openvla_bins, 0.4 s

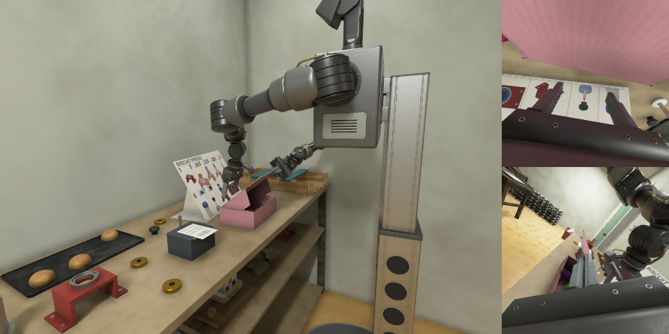R 104 23 1192, -46 18 -87, -58 -80 15, 2. L -100 118 1207, -20 94 29, -46 18 -87, 79. Base. Camera 440, -3 -98 -18

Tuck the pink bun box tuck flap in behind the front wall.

130 130 128 131 127 133 0 135 153 127 129 124 129 184 128 128 128
